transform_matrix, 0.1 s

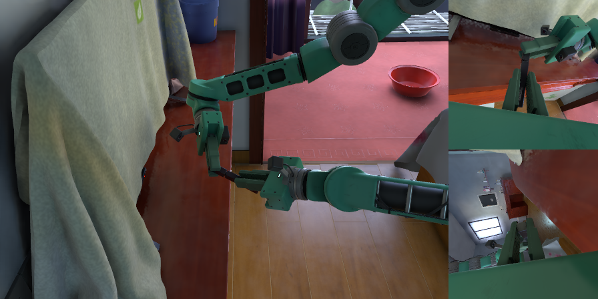R 450 -85 78, 0 96 -29, 17 -29 -94, 14. L 402 -73 69, 77 -56 -29, -54 -82 16, 13. Base. Camera 494 571 664, -8 -78 -62, -99 13 -4
right matrix: 0.986 0.166 0.005 0.450 0.044 -0.287 0.957 -0.085 0.160 -0.943 -0.290 0.078; gripper: 0.014
left matrix: 0.327 -0.544 0.773 0.402 -0.037 -0.825 -0.565 -0.073 0.944 0.156 -0.289 0.069; gripper: 0.013
base: 0.000 0.000 0.000

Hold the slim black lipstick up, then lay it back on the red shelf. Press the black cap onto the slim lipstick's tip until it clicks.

right matrix: 0.986 0.166 0.004 0.439 0.044 -0.285 0.957 -0.080 0.161 -0.944 -0.289 0.074; gripper: 0.000
left matrix: 0.326 -0.543 0.773 0.402 -0.037 -0.825 -0.564 -0.073 0.945 0.156 -0.289 0.069; gripper: 0.000
